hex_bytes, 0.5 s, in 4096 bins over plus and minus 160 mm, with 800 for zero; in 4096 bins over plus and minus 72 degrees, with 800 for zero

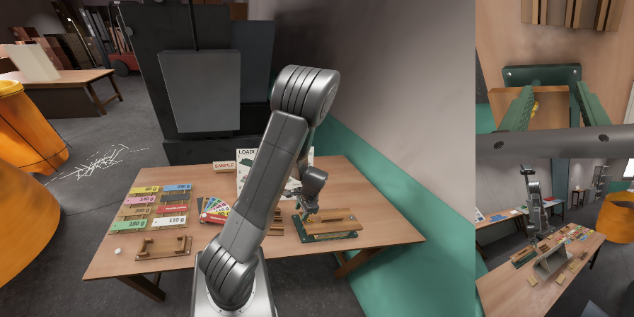R 286 654 398, 1 100 -1, -14 1 99, 48. Base. Camera 763, 0 64 77, 100 0 0

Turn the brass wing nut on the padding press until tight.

59B7A880A80080080090B800800800
